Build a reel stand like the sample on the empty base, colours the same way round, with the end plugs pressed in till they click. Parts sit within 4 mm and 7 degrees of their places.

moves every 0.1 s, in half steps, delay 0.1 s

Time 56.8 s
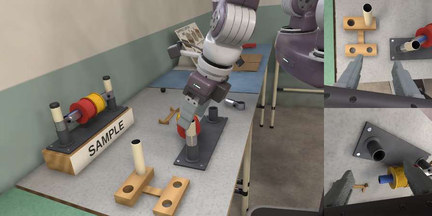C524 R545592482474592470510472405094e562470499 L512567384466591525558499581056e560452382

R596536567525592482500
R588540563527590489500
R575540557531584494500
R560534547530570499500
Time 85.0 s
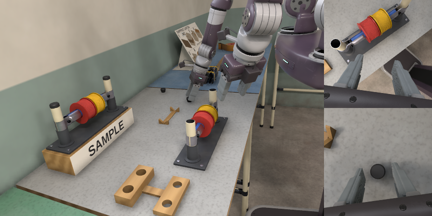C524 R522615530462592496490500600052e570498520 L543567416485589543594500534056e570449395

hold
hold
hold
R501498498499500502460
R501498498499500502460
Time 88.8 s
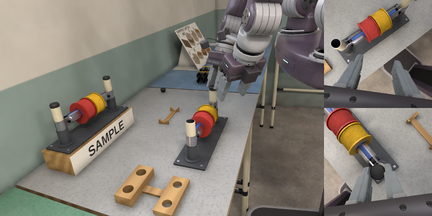C524 R541583473468592477442500581027e590468491 L543567416485589543594500534056e570449395

R503512500
hold
hold
hold
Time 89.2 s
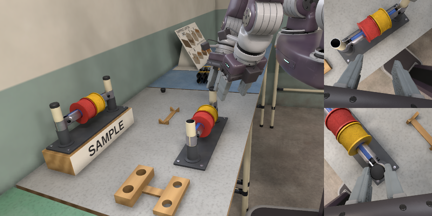C524 R540584473467591477442499581027e590469491 L543567416485589543594500534056e570449395

R499500502500500500500
hold
hold
hold
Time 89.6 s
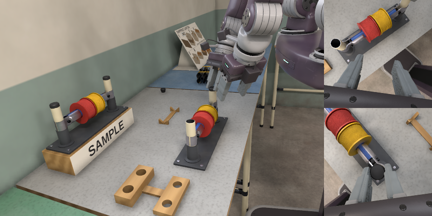C524 R540584473467591477442499581027e590469491 L543567416485589543594500534056e570449395

R502498501500500500500
hold
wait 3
R502498501500500500525 L506498487499496502500
R502496501 L507496470499494502500
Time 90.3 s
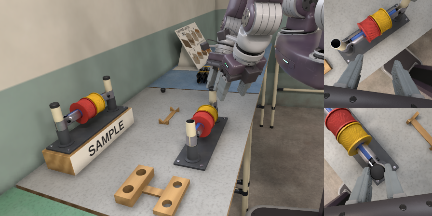C524 R540584473467591477442500581027e590468491 L543567416485589543594500534056e571449394

R506486502501500498500 L512492448500488500500e523496472
R508472506 L517492433501482498500e528496466
R499460526502508501500 L519496427500480500500
R485456550500518503500 L518500429498480499500
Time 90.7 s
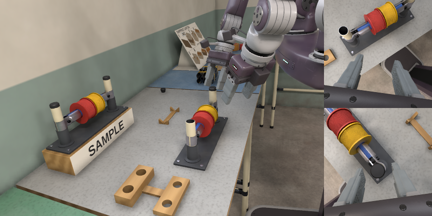C524 R541580474467592477442500582052e591463492 L545565404480589542590500544056e576448387

R468462575500524503500 L515506445498484499500
R456472593500530503500 L509508464497488497500
R448486603502530504500 L504506483
R447494604502528504500
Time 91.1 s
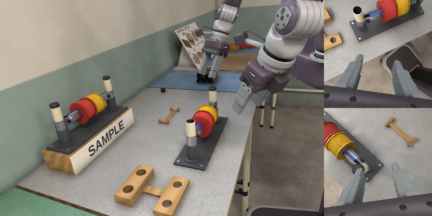C524 R534573490462591484458499591052e588459499 L547567394476589539585500553056e577449382

R449502606501524506500
R449506606501522506500
R448512603500522503500
R448518603500522503500
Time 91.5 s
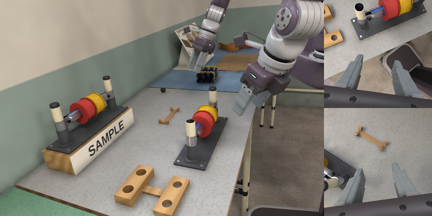C524 R523574511457590490474498596052e580462509 L547567393476589538585500553056e577449382

R450524601500520503500
R450528601502520504500
R449534598502520504500
R451536597501518506500
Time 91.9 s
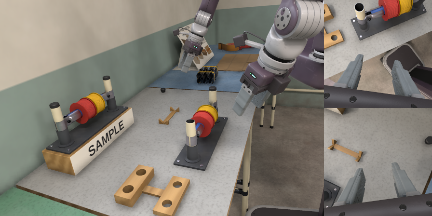C524 R513579532455589496488498599052e571470520 L547567393476589538585500553056e577449382

R453540594499518504500
R454546592500518503500
R454552589500520503500
R455556588501520506500
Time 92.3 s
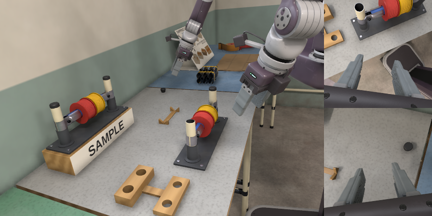C524 R503589551454589501500499600052e564483532 L547567394476589538585500553056e577449383

R458558582501520506500
R464560574500518503500
R472550555500514503500
R482536537500510503500
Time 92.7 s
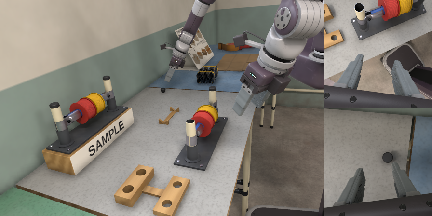C524 R495602567453588506513501599052e559499539 L547567394476589538585500553056e577449383

R491516521502506504500
hold
R500498500502502501500
hold
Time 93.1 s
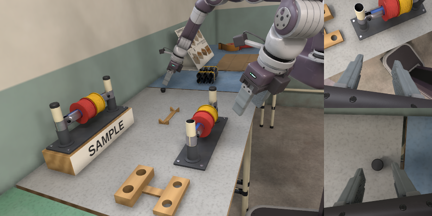C524 R494605571451587508517500599052e559502540 L547567394477589538585500553056e577449382

hold
hold
hold
R496504499
R490510499
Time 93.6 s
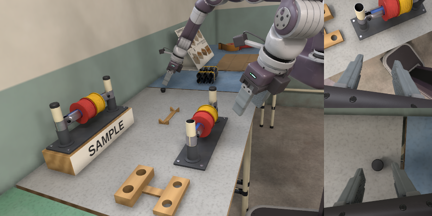C524 R493605571452587508517500599052e559503540 L547567394477589538585500553056e577449383

R487520500500500503500
R487528500
R490532499
R494532501
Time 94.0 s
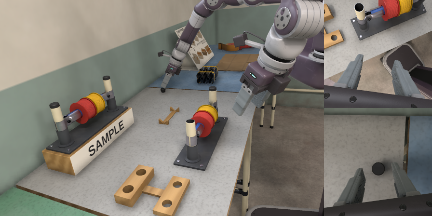C524 R490610571451587508517501599052e557509540 L547567394477589538585500553056e577449383

R497524500
R500516500
R500506500
hold
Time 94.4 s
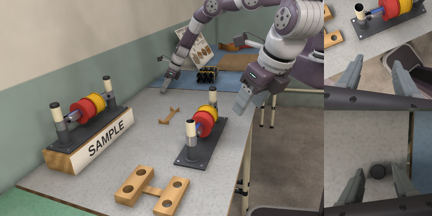C524 R489615571451587508517500599052e557514540 L547567394477589538585500553056e577449382

hold
hold
R503498500500500500460
R503498500500500500460
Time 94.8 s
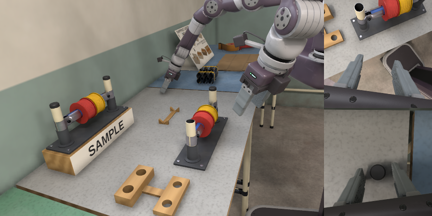C524 R489615571451587508517500599034e557514540 L547567394477589538585500553056e577449382

R503498500500500500466
R501498498
R503488497500498500500
R504468493500496500500
R505444475500488500500
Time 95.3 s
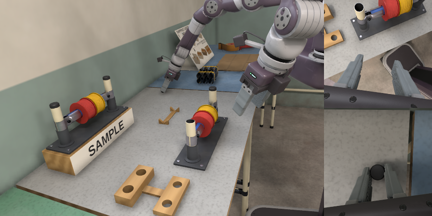C524 R489614571451587508516500599027e557511540 L547567394477589538585500553056e577449382

R509426445501474498500
R512416417501462496500
R517416395501456496500
R519422383500454497500
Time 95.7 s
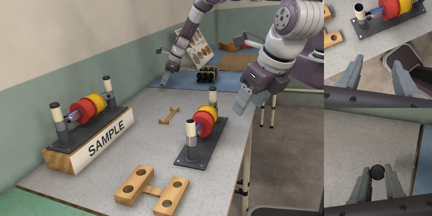C524 R490599559451587500497499600027e558493534 L547567394477589538585500553056e577449382

R520428376500456497500
R521434375500458497500
R521440372500460497500
R522448370498462499500
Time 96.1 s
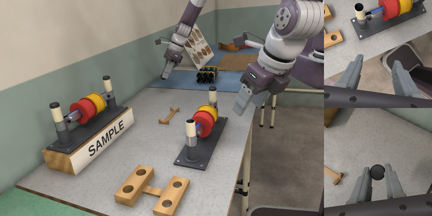C524 R494584534454588486467497594027e560478522 L547567394477589538585500553056e577449383

R522454367498462499500
R523458366498464499500
R522462365498464499500
R523470363498464499500
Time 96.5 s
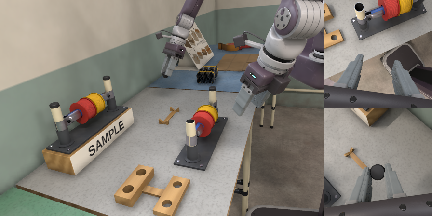C524 R497575507459588476444497583027e563469509 L547567393477589538585500553056e577449383

R523476363498466499500
R524480361498466499500
R524484361498466499500
R526490363497464500500
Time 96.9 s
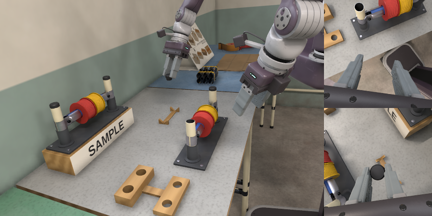C524 R501570478467588467426497567027e564465495 L547567393477589538585500553056e577449383

R526496363497464500500
R526502363497462500500
R524508361496462499500
R525516367496462499500
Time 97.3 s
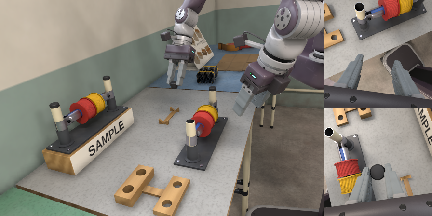C524 R506570450477588459411498546027e563468482 L547567393477589538585500553056e577449383

R524520377494460501500
R524520400494464501500
R518516429494474501500
R511510459496484499500
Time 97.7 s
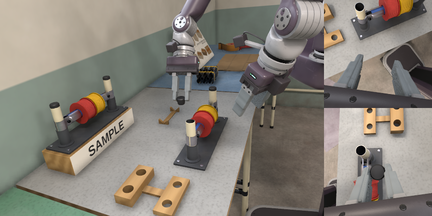C524 R509575427489587453402499522027e561475471 L547567393477589538585500553056e577449383

R507504482
hold
R502498501499500502500
R502498501
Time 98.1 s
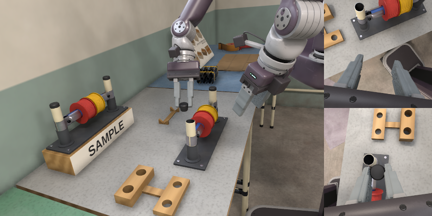C524 R510576423492587451401500517027e560476470 L547567393477589538585500553056e577449383

hold
hold
R507500488
R515504473
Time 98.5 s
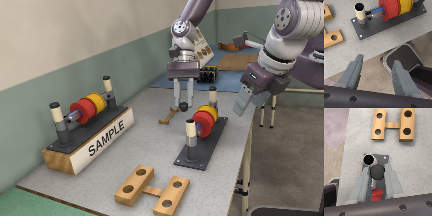C524 R510576422491586451401500517027e560476470 L547567393477589538585500553056e577449383

R519508464
R519510464
R515512476
R510514488498500499500
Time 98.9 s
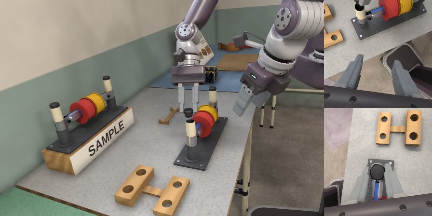C524 R513579415491587451401499517027e561478465 L547567393477589538585500553056e577449383

R505516497
R503518500500500500500
R502518501
R502516501
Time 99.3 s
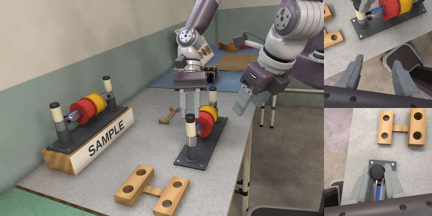C524 R514583414492587451401500517027e560481464 L547567393477589538585500553056e577449383

R502514501
R503516503
hold
R503514503
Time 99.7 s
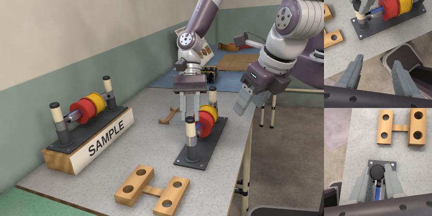C524 R514584414491586450401500517027e560483464 L548567393476589538585500553056e577449382

hold
hold
R500500503500500500500
hold
R500500500
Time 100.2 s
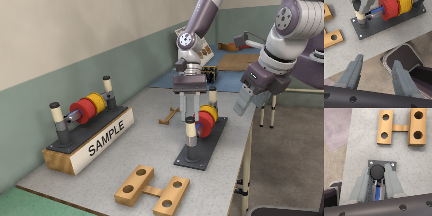C524 R513584414491586450401500517027e560483464 L547567393477589538585500553056e577449383

hold
R502498501
hold
hold
hold
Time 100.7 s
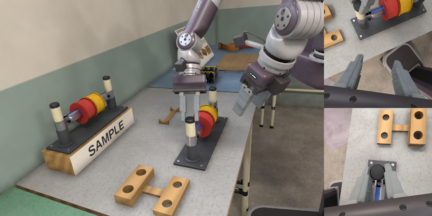C524 R513584414492586450401500517027e560482464 L547567393477589538585500553056e577449383

R502498501500500500525
hold
hold
R503498503
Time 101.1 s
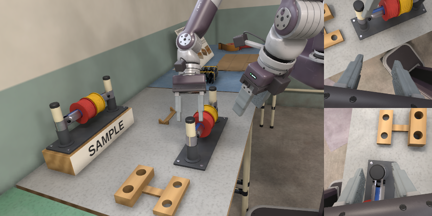C524 R513584414492586450401500517052e560482464 L547567393477589538585500553056e577449383

hold
R505490507
R505478512503500500500
R510460529503508500500
R515446554503520500500
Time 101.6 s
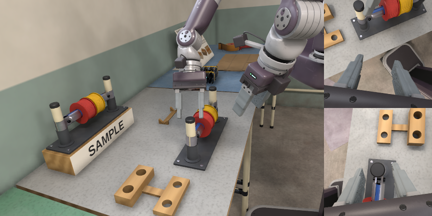C524 R514580417491587451402500519052e561478466 L547567393477589538585500553056e577449383

R523442579501528498500
R527448596503532497500
R529458605504532495500
R531466609505530497500
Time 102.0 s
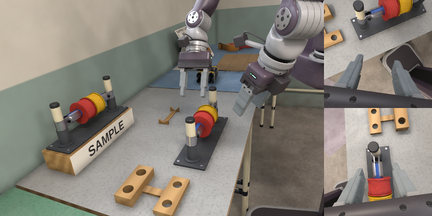C524 R519569435481587455408501540052e570464476 L547567393477589538585500553056e577449383

R533474611504528498500
R534480612503528497500
R535486615503526497500
R536490616504524498500
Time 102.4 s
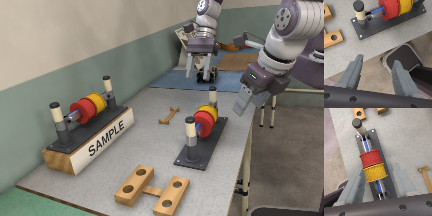C524 R526564458474588461418501557052e579455488 L547567393477589538585500553056e577449382

R535494618504524498500
R535498618503526497500
R535504615503526497500
R535510615504526498500
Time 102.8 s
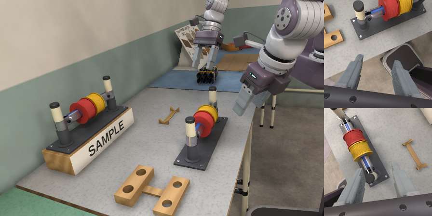C524 R533563481468589467429501571052e586452498 L547567393477589538585500553056e577449382

R533514613504528498500
R533520611503528500500
R527520593503526500500
R520518566503520500500
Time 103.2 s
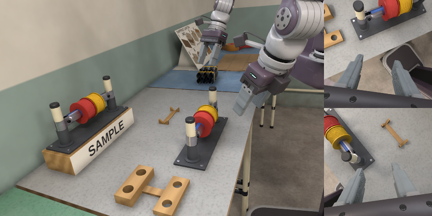C524 R539567503463589474444501583052e591454507 L547567393477589538585500553056e577449382

R512512539503512500500
R506504518503506500500
hold
hold
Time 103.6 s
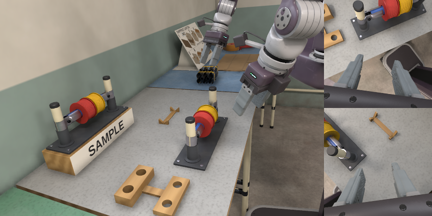C524 R541568508462589477449500586052e591455509 L547567393477589538585500553056e577449382

hold
hold
hold
hold
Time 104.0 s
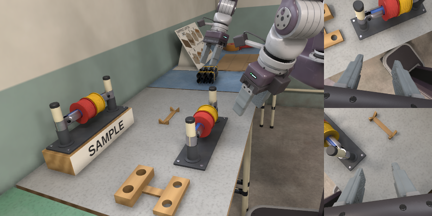C524 R541568508462590477449500586052e591454509 L547567393477589538585500553056e577449383

hold
hold
hold
hold
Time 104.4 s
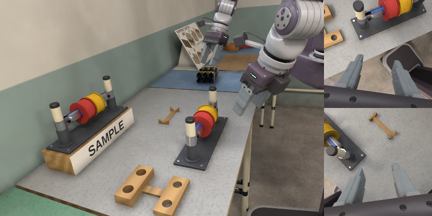C524 R541568508462590477449500586052e591454509 L547567393477589538585500553056e577449383

done
